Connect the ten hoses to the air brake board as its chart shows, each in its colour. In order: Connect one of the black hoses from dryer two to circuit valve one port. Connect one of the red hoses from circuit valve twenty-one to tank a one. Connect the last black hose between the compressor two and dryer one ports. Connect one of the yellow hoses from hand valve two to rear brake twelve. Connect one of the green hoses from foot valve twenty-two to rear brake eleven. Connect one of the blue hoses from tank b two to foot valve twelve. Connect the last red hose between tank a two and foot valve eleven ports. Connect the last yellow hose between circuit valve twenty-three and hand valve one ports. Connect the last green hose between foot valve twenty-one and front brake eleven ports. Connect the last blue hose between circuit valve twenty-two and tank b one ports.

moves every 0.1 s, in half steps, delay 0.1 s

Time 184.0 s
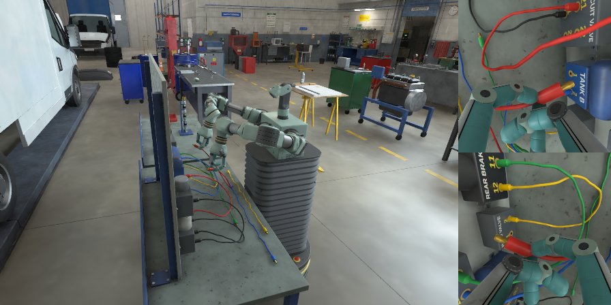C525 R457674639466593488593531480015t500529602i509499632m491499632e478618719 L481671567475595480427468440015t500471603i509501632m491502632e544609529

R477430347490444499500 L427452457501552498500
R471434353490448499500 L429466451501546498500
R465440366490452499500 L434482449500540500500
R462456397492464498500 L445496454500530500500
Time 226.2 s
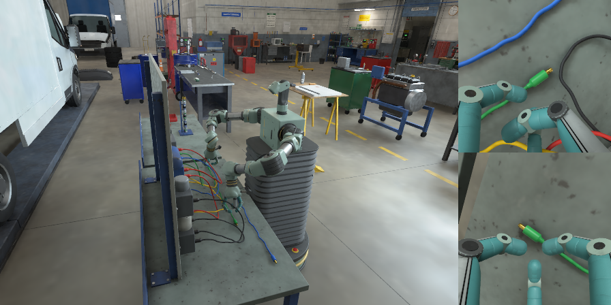C525 R468731703490593535526536410022t500481632i517509632m484509632e479657750 L511732557510593466526464410028t500472603i517491633m483490632e553646536

hold
L501496504
L501496502
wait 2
Rt500503505
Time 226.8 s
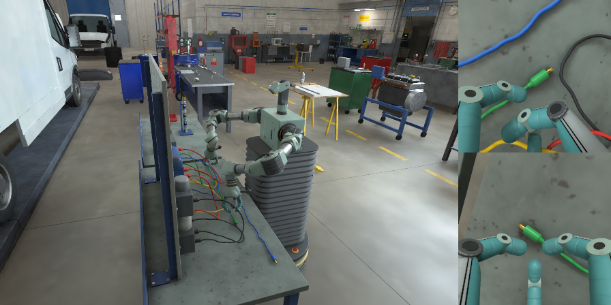C525 R468731703490593535526536410022t500481632i517509632m484509632e479657750 L510732558510593466526464410028t500472603i517491633m483490632e553646537

Rt500519504
Rt500525495
Rt500531479
Rt500529471
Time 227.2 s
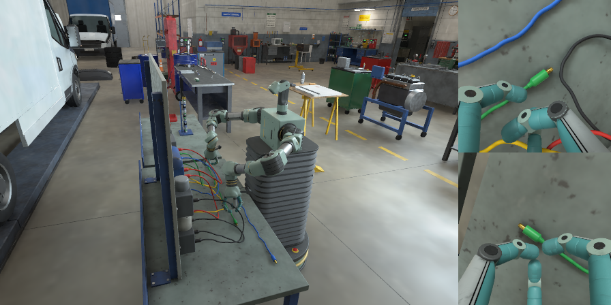C525 R468731703490593535526536410011t500502632i517509632m484509632e479657750 L510731558510593466526464410028t500472603i517491633m483490632e553646537

Rt500521475
hold
hold
hold
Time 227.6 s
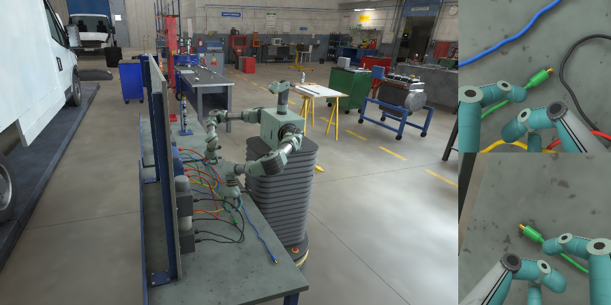C525 R468731703490593535526536410028t500528604i517509632m484509632e479657750 L510731558510593466526464410028t500472603i517491633m483490632e553646537

hold
hold
R501498502
R501498504
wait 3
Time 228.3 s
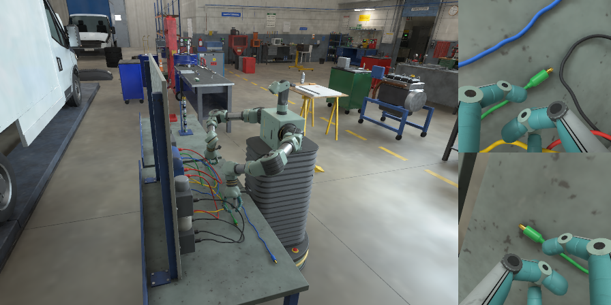C525 R468731703490593535526536410028t500528603i517509632m484509632e479657750 L510732558510593466526464410028t500472603i517491633m483490632e553646537

R502498501
hold
R502506501 L502504499
R502518501 L505518491
R501536498 L506536485500498500500
R501550498 L510550480
